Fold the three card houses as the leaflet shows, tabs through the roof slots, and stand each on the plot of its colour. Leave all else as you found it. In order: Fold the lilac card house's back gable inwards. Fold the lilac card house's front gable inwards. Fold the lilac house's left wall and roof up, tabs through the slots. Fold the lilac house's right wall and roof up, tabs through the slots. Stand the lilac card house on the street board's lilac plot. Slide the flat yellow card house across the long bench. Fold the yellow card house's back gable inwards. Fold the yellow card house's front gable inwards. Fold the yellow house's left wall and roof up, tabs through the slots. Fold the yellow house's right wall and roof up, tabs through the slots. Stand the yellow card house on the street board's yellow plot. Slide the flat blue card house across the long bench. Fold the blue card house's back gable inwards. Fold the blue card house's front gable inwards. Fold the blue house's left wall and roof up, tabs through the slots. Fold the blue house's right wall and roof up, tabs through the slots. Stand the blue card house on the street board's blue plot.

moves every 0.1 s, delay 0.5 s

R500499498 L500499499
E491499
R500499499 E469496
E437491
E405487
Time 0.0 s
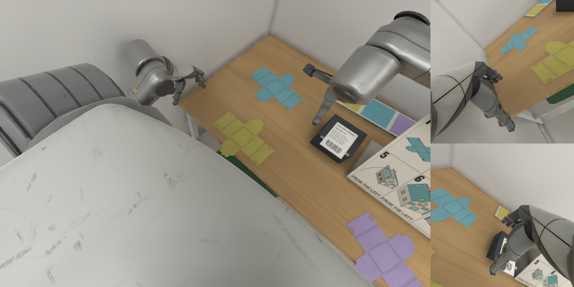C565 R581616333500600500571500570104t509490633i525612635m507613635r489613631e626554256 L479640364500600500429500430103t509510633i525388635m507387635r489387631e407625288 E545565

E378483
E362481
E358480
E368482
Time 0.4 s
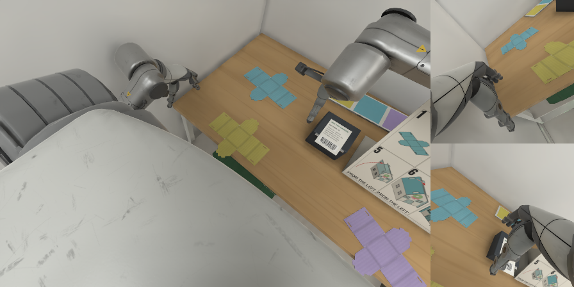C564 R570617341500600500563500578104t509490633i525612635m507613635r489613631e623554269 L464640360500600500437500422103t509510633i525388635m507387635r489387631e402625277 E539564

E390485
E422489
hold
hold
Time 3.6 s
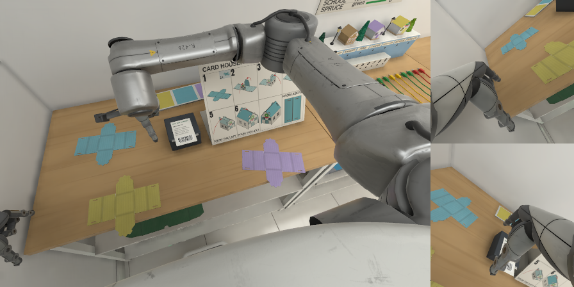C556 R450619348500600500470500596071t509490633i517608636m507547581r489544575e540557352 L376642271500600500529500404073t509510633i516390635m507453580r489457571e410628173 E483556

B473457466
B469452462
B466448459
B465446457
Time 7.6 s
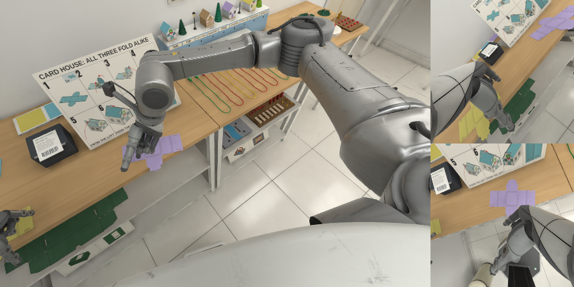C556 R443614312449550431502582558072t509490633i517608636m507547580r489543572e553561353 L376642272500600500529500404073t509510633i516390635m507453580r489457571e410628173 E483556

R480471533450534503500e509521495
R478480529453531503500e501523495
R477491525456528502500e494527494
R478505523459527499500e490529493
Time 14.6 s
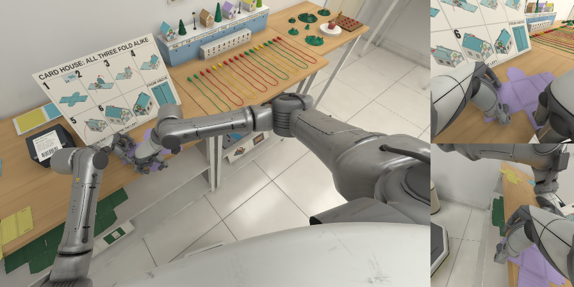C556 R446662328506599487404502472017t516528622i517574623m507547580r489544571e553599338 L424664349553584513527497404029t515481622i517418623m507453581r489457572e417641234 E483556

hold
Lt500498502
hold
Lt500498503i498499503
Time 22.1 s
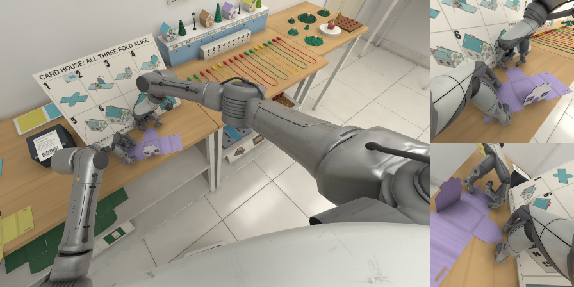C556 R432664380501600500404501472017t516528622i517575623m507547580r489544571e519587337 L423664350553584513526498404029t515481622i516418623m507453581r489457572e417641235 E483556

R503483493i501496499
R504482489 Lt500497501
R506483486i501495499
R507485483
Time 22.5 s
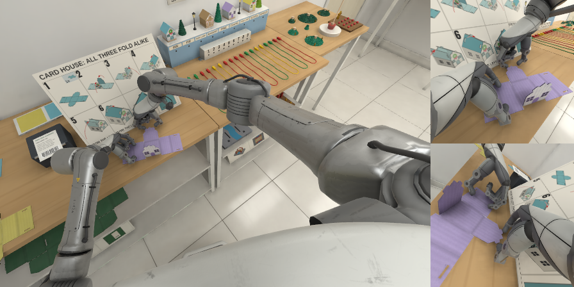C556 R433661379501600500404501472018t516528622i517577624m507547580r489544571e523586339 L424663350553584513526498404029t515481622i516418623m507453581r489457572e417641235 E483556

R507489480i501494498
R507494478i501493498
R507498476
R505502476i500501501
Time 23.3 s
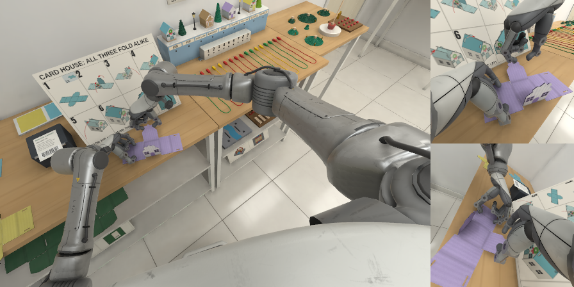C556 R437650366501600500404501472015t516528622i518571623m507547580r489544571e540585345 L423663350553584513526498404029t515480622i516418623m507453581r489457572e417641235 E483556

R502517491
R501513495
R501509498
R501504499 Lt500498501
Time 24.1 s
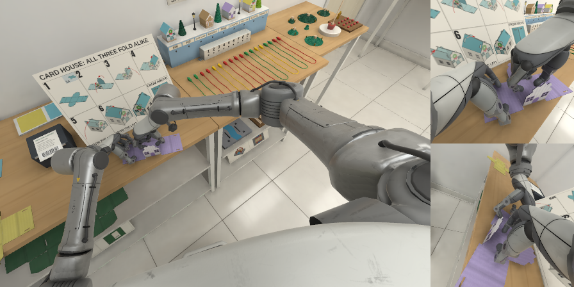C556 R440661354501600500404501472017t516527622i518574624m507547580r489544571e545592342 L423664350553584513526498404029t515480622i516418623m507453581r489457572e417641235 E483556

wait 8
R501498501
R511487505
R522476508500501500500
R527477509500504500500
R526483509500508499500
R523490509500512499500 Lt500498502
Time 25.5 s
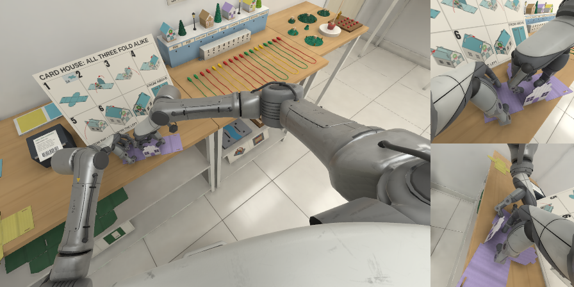C556 R440662354501600500404501472017t516527622i518574624m507547580r489544571e545592342 L423664350553584513526499404029t515481622i516418623m507453581r489457572e417641235 E483556

R522495508499514500500
R522498507499515500500
R521497507500514500500
R513498504500509500500
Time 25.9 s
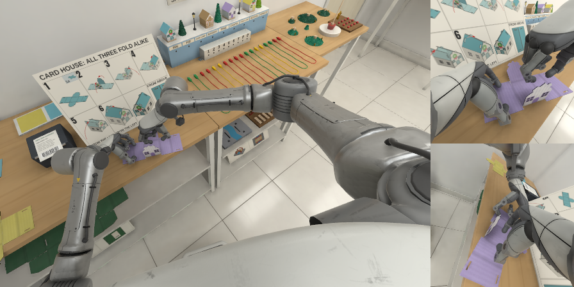C556 R449653357501600501403501476017t516528622i518574624m507547580r489544571e557588345 L423664350553584513526499404029t515481622i516418623m507453581r489457572e417641235 E483556

hold
R499501500
hold
Lt500499501
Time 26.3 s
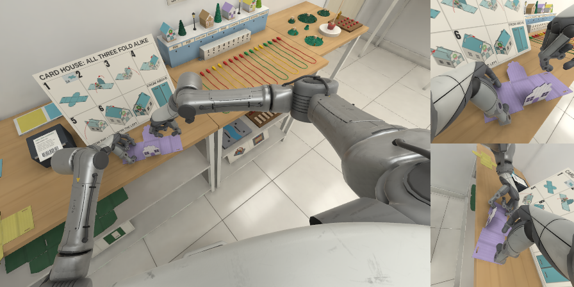C556 R459650360501600500400501497017t516528622i518574624m507547580r489544571e568590343 L423664350553584513526498404029t515480622i516418623m507453581r489457572e416641235 E483556

hold
hold
R499501500 Li497494502
hold
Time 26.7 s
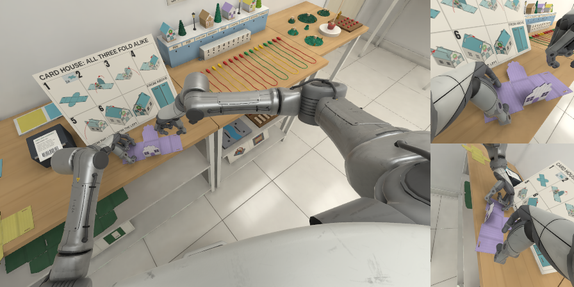C556 R461650361501600500400501503017t516528622i518574624m507547580r489544571e570591342 L423664350553584513526498404029t515480622i516418623m507453581r489457572e416641235 E483556

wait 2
R497484502
R491471506500498500500
R478477514500493500500 Lt500499502
R465490523500490499500
R457497528500488499500
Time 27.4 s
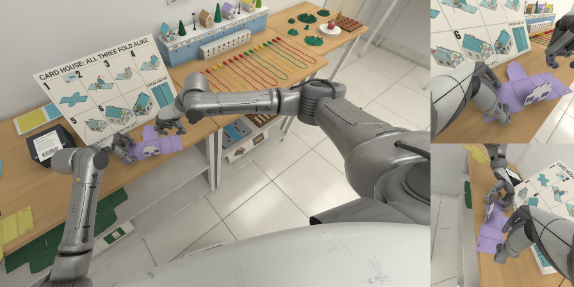C556 R461650361501600500400501502017t516528622i518574624m507547580r489544571e569591342 L423664350553584513527499404029t515481622i516418623m507453581r489457572e417641235 E483556

R456499529500488500500
R460502527501489501500
R465506523501490500500
R474513517501492500500
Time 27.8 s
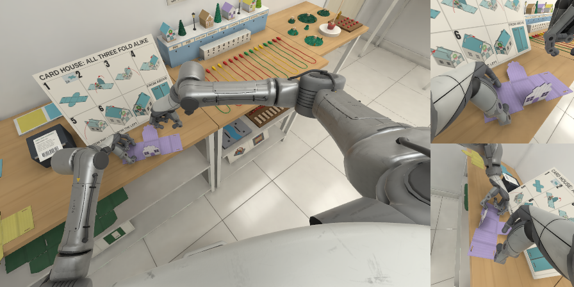C556 R454642366501600500400501496017t516528622i518574624m507547580r489544571e559583347 L423664350553584513527499404029t515480622i516418623m507453581r489457572e416641235 E483556

R484520510501495500500
R493527505
R499531502
R501534501
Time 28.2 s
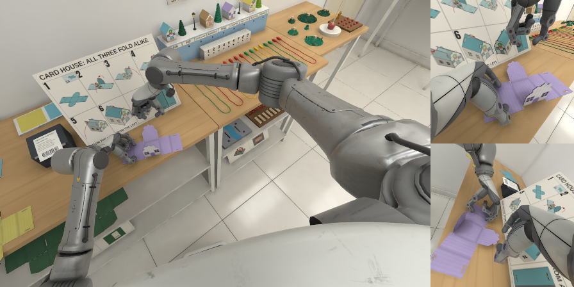C556 R436643378502600500402501478017t516528622i518574624m507547580r489544571e532579346 L423664350553584513527498404029t515481622i516418623m507453581r489457572e417641235 E483556

R501531501
R500519500
Lt500500501
hold
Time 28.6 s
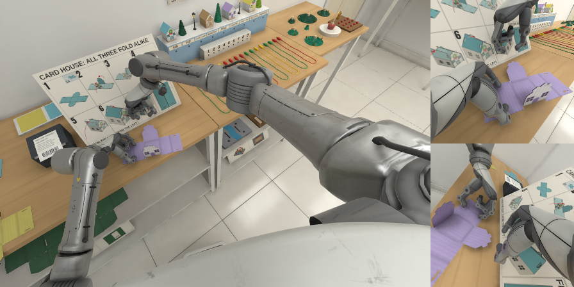C556 R430652381502600499404502472017t516528622i518574624m507547580r489544571e519582340 L424664350553584513526498404029t515480622i516418623m507453581r489457572e417641235 E483556

R501500500
R501501499
R503505498
R505508497
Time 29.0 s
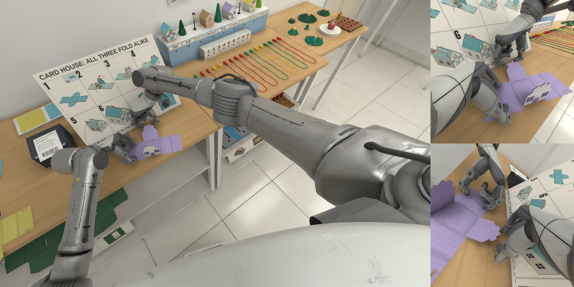C556 R430662381502600500404502472017t516528622i518574624m507547580r489544571e513584336 L424664350553584513526498404029t515480622i516418623m507453581r489457572e417641235 E483556

R506507497
R506504497 Lt500500502
R506503496i499500501 L501512499
R505502497
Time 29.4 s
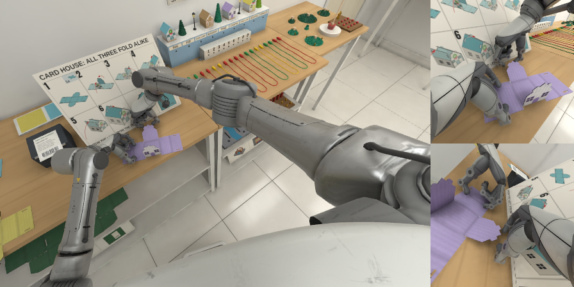C556 R430663381502600500404502472017t516528622i518574624m507547580r489544571e513585336 L424664350553584513527499404029t515481622i516418623m507453581r489457572e417641235 E483556

R503500498e506498504
R503497499
R502493499i500501501
R501489498
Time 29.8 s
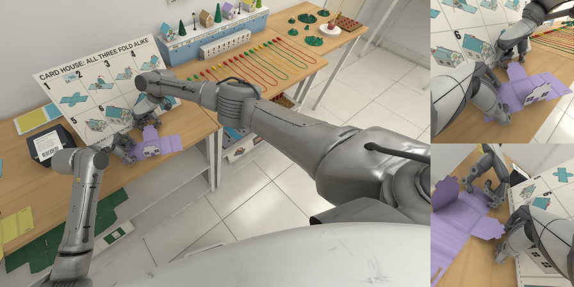C556 R432665380501600501404502472017t516528622i518574623m507547580r489544571e518587337 L424664350553584513527499404029t515481622i516418623m507453581r489457572e417641235 E483556

R502486497i500500499 L501512498i497493502
R503483495
R504482491
R504482487
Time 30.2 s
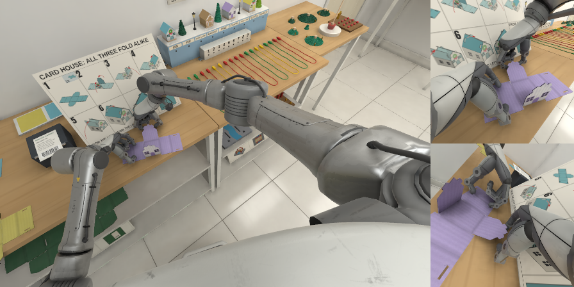C556 R433663380502600500404502472017t516528622i517574624m507547580r489544571e522586339 L424663350553584513527498404029t515481622i516418623m507453581r489457572e417641235 E483556

R505485484
R505488481
R505492478
R505497476
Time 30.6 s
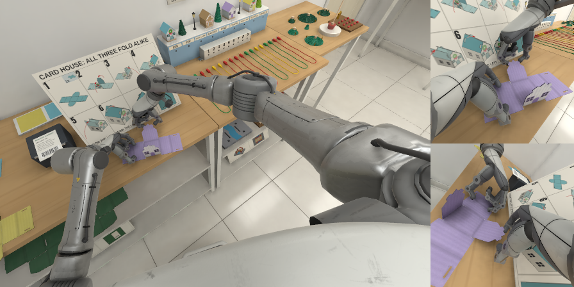C556 R434657378502600501404502472017t516528622i517575623m507547580r489544571e529584342 L423663350553584513527498404029t515481622i516418623m507453581r489457572e417641235 E483556

R505503475e515504500
R505509476i500499501e512506499 Lt500501502
R504515479e508510496
R504520482e506512495
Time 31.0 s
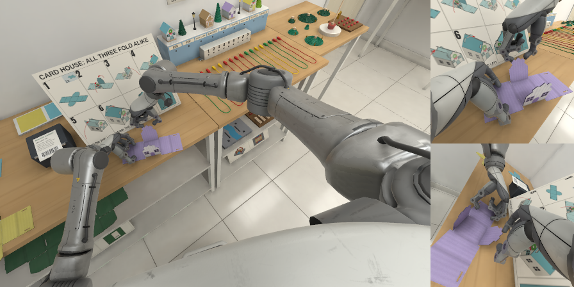C556 R436650370502600501404502472017t516528622i517575623m507547580r489544571e538584345 L423663350553584513526498404029t515480622i516418623m507453581r489457572e417641235 E483556

R502519487e504512494
R502517491
R501513495
R501509498i500501500
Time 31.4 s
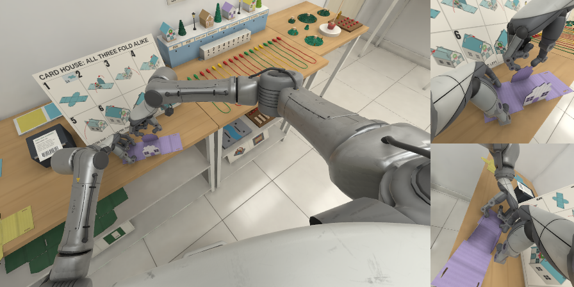C556 R438652360502600501404502472017t516528622i517574624m507547580r489544571e543587344 L423663350553584513526499404029t515480622i516418623m507453581r489457572e417641235 E483556

hold
R500501500
hold
hold
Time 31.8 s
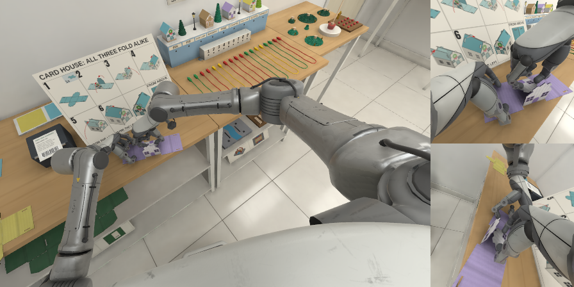C556 R439660354502600500404502472017t516528622i517574624m507547580r489544571e544591342 L423664350553584513527498404029t515480622i516418623m507453581r489457572e417641235 E483556

Lt499502502
hold
Ri500500499
hold
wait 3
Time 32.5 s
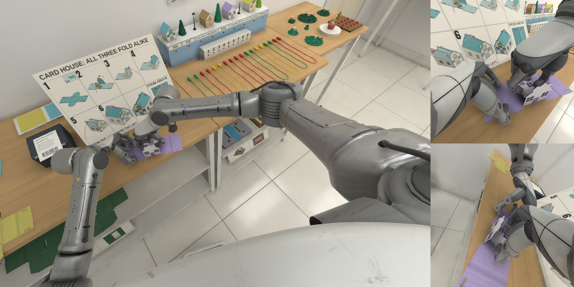C556 R440662354502600500404502472017t516528622i517574624m507547580r489544571e544592342 L423664350553584513527498404029t515480622i516418623m507453581r489457572e417641235 E483556

hold
hold
R502498501 Li497494503
R511488504
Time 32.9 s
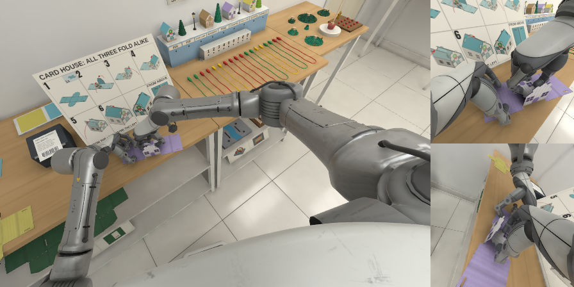C556 R440662354502600500404502472017t516528622i517574623m507547580r489544571e544592342 L423664350553584513527498404029t515480622i516418623m507453581r489457572e417641235 E483556

R522477508500501500500
R526476510500504500500
R525483509499508500500
R524490508499512500500
R523495508500514500500
R522497507500515500500
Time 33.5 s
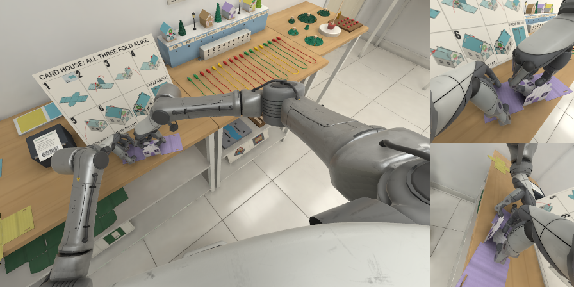C556 R443658355502600501404502472017t516528622i517574623m507547580r489544571e550589344 L424663350553584513527499404029t515481622i516418624m507453581r489457572e417641235 E483556

R520497507500515500500
R513499504500509500500 Li497493502
hold
hold
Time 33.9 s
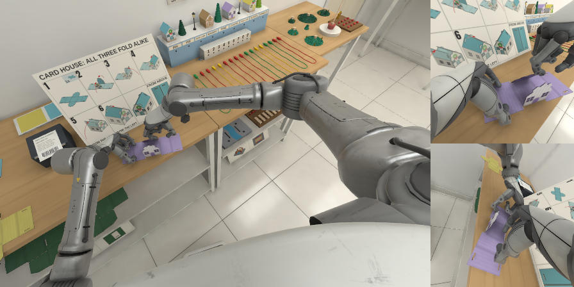C556 R454651359501600500401501486017t516528622i517574623m507547580r489544571e563589344 L423663350553584513527499404029t515481622i516418624m507453581r489457572e417641235 E483556

hold
hold
R507502503500513500500 L501508498
R515504505500526500500 L501505498
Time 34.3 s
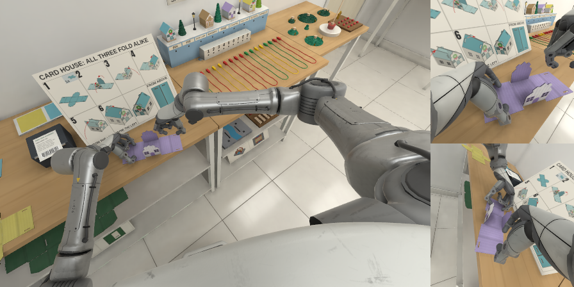C556 R461650361501600500400501503017t516528622i517574623m507547580r489544571e570591342 L423663350553584513527499404029t515481622i516418624m507453581r489457572e416641235 E483556

R517506504500530501500 L501504499t499503502
R514507503501531501500 Li498493501
R510508502501531501500 Lt499500500i500499500m500500499r500500499
R506510500501531500500 Lt500496499i501505499m500500497r500500497
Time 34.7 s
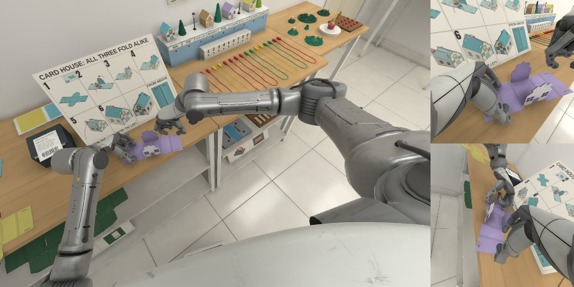C556 R461650362501600500400501505017t516528622i517574623m507547580r489544571e571592341 L423663350553584513527498404029t515481622i516418624m507453581r489457572e417641235 E483556

R504511500501531499500 Lt500493498i501508498m500500496
R503511500501531499500e482526481 Lt500493499r500500497
R503511500501531500500e479523482 Lt500496499i500503499m500500497r500500497
R502510499501529500500 Lt499500500i500499500m500500497r500500497
